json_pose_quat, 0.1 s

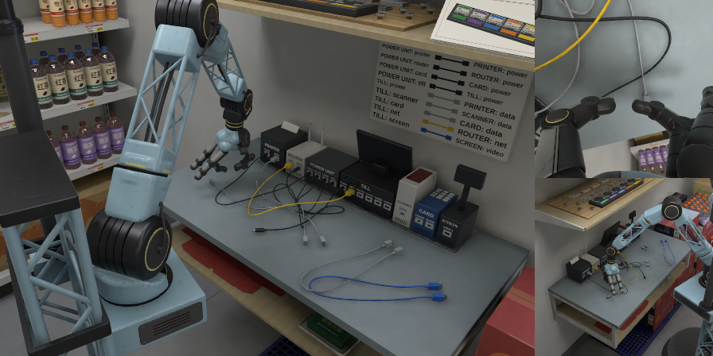R 544 473 66, -2 15 -99, -99 17 4, 24, tips 0 -25 158, 30 124 157, 0 23 160, -30 124 158. Base. Camera -126 -818 851, 47 73 -49, 85 -53 2
{"arm": {"position": [0.544, 0.473, 0.066], "rotation": [0.043, -0.643, 0.762, 0.063], "gripper": 0.024, "thumb": [0.000, -0.025, 0.158], "index": [0.030, 0.124, 0.157], "middle": [0.000, 0.023, 0.160], "ring": [-0.030, 0.124, 0.158]}, "base": [0.000, 0.000, 0.000]}

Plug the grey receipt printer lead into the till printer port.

{"arm": {"position": [0.517, 0.509, 0.063], "rotation": [0.057, -0.692, 0.717, 0.060], "gripper": 0.025}}
